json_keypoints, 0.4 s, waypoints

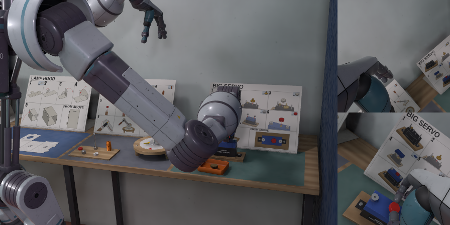R 684 -412 82, -1 0 -100, 98 22 -1, 9, tips 24 37 133, 27 78 135, 9 55 79. L 636 -94 513, 0 0 -100, -100 0 0, 119, tips 21 14 152, 30 -130 154, 6 -130 154. Base. Camera -727 -1016 704, 80 51 -31, 52 -85 -5
{"right": {"points": [685.5, -412.5, 202.1, 670.2, -415.5, 82.2, 698.8, -409.1, 82.0], "thumb": [24.3, 36.7, 133.1], "index": [26.7, 77.8, 135.2], "middle": [9.0, 54.9, 79.0]}, "left": {"points": [636.2, -94.5, 633.4, 566.6, -94.3, 513.4, 705.6, -94.4, 513.3], "thumb": [21.4, 13.5, 151.9], "index": [29.9, -129.6, 153.6], "middle": [5.8, -130.2, 154.5]}, "base": [0.0, 0.0, 0.000]}

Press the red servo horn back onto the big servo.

{"right": {"points": [685.6, -412.7, 197.1, 674.7, -414.5, 77.2, 694.2, -410.2, 77.0], "thumb": [24.5, 40.1, 132.0], "index": [26.7, 75.1, 133.8], "middle": [9.0, 54.4, 79.7]}, "left": {"points": [636.4, -94.6, 632.9, 566.9, -94.4, 513.0, 705.9, -94.5, 512.8]}, "base": [-0.1, -0.1, 0.000]}
